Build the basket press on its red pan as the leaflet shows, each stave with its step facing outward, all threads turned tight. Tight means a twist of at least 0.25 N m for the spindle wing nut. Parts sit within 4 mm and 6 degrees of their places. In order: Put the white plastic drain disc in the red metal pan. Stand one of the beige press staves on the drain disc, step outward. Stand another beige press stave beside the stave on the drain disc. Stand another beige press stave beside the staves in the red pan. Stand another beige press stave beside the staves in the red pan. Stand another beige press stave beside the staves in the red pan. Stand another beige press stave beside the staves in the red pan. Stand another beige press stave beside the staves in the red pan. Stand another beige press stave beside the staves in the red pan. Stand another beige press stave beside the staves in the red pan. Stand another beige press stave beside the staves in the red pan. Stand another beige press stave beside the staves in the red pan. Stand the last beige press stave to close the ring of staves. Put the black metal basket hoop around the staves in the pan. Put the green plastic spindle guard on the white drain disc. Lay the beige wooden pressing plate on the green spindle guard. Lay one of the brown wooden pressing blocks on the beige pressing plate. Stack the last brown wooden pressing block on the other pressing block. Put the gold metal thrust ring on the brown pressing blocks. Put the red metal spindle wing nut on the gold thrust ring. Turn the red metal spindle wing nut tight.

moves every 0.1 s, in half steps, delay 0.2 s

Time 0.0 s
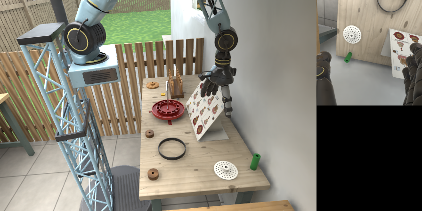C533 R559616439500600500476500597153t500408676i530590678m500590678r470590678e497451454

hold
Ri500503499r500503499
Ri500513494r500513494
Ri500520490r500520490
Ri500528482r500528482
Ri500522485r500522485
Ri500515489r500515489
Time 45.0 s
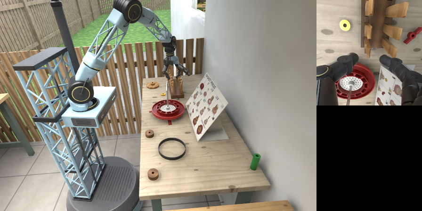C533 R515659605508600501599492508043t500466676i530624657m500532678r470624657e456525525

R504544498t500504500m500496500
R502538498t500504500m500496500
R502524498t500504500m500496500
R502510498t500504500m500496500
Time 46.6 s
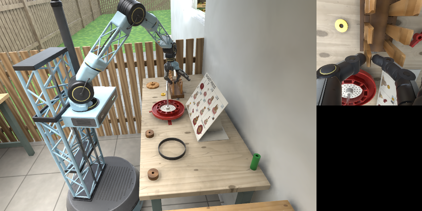C533 R516669605508600501599492508010t500482675i530624657m500515678r470624657e460530528

Rt500502499i500500501m500496498r500500501
Rt500507497i500496504m500488494r500496504
Rt500512494i500493506m500480490r500493506
Ri500493506m500480490r500493506
Rt500513495i500492506m500480491r500492506
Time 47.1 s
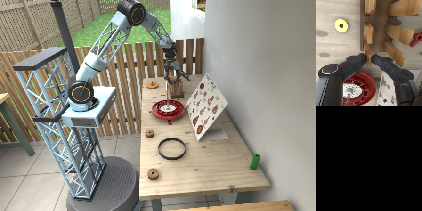C533 R516669605508600501599492508005t500484676i530624657m500513678r470624658e460530528

Rt500512495i500492506r500492506
Ri500492506r500492506
Ri500492505r500492505
Ri500492505r500492505
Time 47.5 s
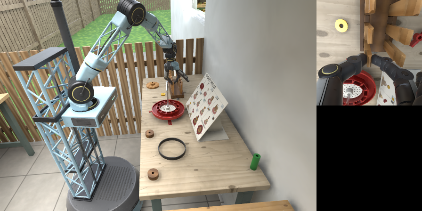C533 R516669605508600501599492508003t500485675i530615665m500512677r470615665e460530528

Ri500492505r500492505
R500496500i500492505r500492505
R500476500
R500450496
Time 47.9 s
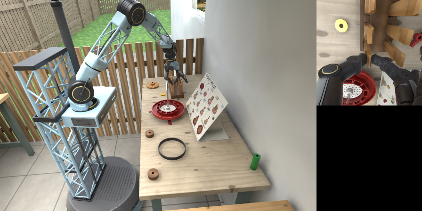C533 R516669605508600501599492508003t500485675i530605671m500512677r470605671e460530528

R501426474500492500500
R505414452500482500500
R506424428500466500500
R505442416500452500500e479466415
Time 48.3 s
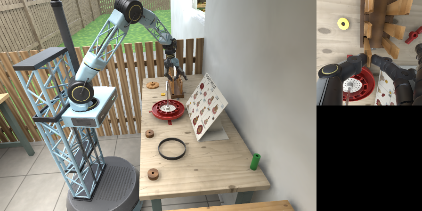C533 R516658601508600501599492512003t500485675i530599675m500512677r470599675e454522520

R507454412498448502500e483472412
R507458412498448502500
R505462412498448502500
R505464414500448502500
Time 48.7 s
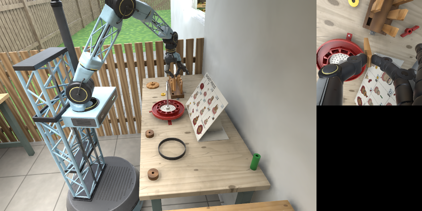C533 R517646586508600504591491540003t500485675i530599675m500512677r470599675e451517507

R505464414500450502500
R501466414500450502500
R496468418500452500500
R490470420498454500500e468486441
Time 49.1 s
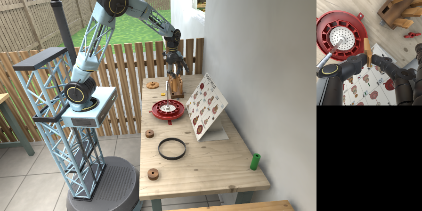C533 R518638567506600506569491572003t500485675i530599675m500512677r470599675e445512491

R486472422498454502500e464486447
R480474425498454502500e451478469
R472476427500456502500e440474486
R464478431500456502500e432472498
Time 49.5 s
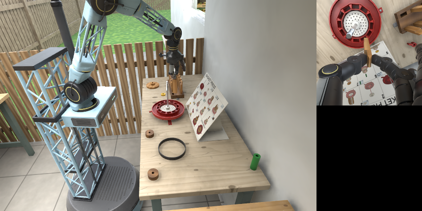C533 R516632550504600508539492592003t500485675i530599675m500512677r470599675e437508479

R462482435498458500500e436476500
R460486445498462500500e444480498
R469490463500474502500
R481494479500484502500
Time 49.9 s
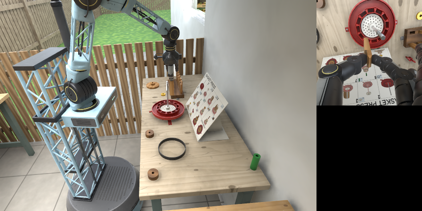C533 R509627535501600508507492599003t500485675i530599675m500512677r470599675e422502477

R492498492
R496500498498498500500
hold
hold
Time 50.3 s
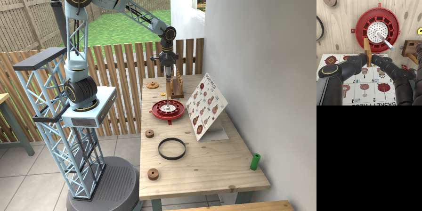C533 R504626530500600508493492599003t500485675i530599675m500512677r470599675e416500477

R500518498500500502500
R500542498
R500570498
R498588500
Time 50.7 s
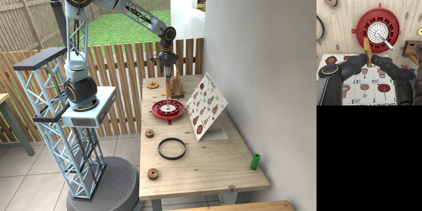C533 R504629530499600508493492599003t500485675i530599675m500512677r470599675e419501475

R498598500
R500596500
R498578500
R498558500
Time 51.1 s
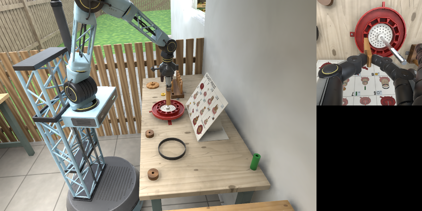C533 R504648529498600508493492599003t500485675i530599675m500512677r470599675e433507472

R498542500
R500532500
R498530498
R500528500
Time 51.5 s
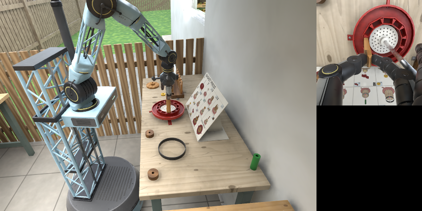C533 R504660530499600508493492599003t500485675i530599675m500512677r470599675e441511472

R500518500
hold
hold
hold
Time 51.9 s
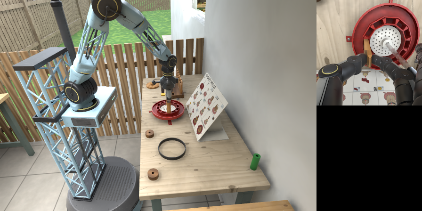C533 R504665530499600508493492599003t500486675i530599675m500512677r470599675e444513472

R500502500t500509496m500485494
Rt500503499m500495498
Rt500499500m500501500
hold
Rt500499500
R500494500t500499500m500500499
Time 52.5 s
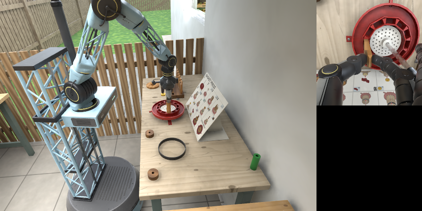C533 R504665530499600508493492599005t500485675i530599675m500513677r470599675e443512472

R500472500t500497500m500502500
R500444500t500492500i500508495m500508500r500508495
R500410498t500488500i500514491m500512500r500514491
R502386500i500519487m500510501r500519487
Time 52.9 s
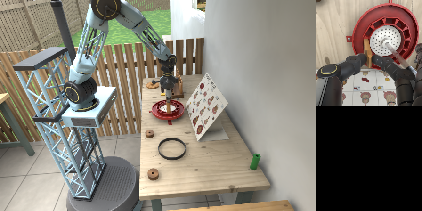C533 R504661530499600508493492599009t500482675i530599675m500515677r470599675e439510472

R514382510500504500500i500515489r500515489
R529398523500512502500i500512491r500512490e466484509
R545450541500524502500i500508494m500501500r500508494e520508501
R554500552500536502500t500500501r500505496e560526508
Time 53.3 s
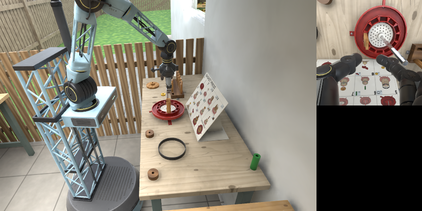C533 R505640530500600508494492599030t500472675i530616664m500525678r470616664e426504474

R556526560500542502500e573530522
R546528571500544500500i500501499e565526536
R534530575500546498500i500502498
R530532579500548498500
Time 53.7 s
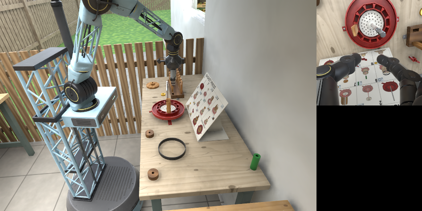C533 R516636540500600508518492598032t500471676i530623659m500526678r470624657e435508476

R527530585500548498500
R523530587500550498500i500503497
R521530589500550498500
R521532591500552498500
